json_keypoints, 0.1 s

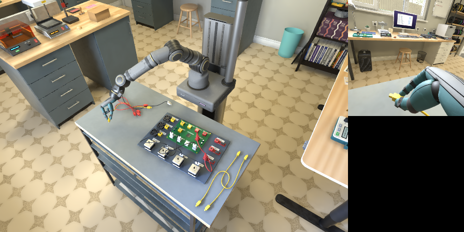R 649 -193 930, 41 41 -82, 70 -71 0, 1, tips 13 29 105, 13 47 106, 5 37 53. Base. Camera 1007 602 1758, -51 -45 -73, -62 78 -5
{"arm": {"points": [600.1, -241.9, 1028.1, 642.0, -185.7, 930.1, 656.7, -200.6, 930.1], "thumb": [12.8, 28.7, 105.2], "index": [13.4, 47.1, 106.5], "middle": [5.4, 37.5, 53.0]}, "base": [0.0, 0.0, 0.000]}

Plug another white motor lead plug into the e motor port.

{"arm": {"points": [609.4, -258.4, 1018.1, 661.9, -212.9, 919.7, 672.8, -229.7, 919.8], "thumb": [14.4, 46.4, 99.2], "index": [16.9, 29.0, 99.5], "middle": [5.5, 37.5, 52.8]}}
